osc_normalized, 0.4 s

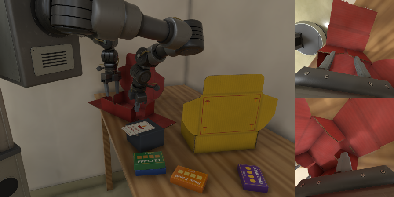R 491 -78 59, 19 28 -94, -47 -81 -34, 0. L 546 154 82, 1 -1 -100, 100 -9 1, 60. Base. Camera -267 -739 475, 74 58 -34, 62 -79 0

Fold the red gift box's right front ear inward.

[-0.134, 0.187, 0.003, 0.000, 0.000, 0.000, 1.00, 0.000, 0.000, 0.000, 0.000, 0.000, 0.000, -0.13, 0.000, 0.000, 0.000]
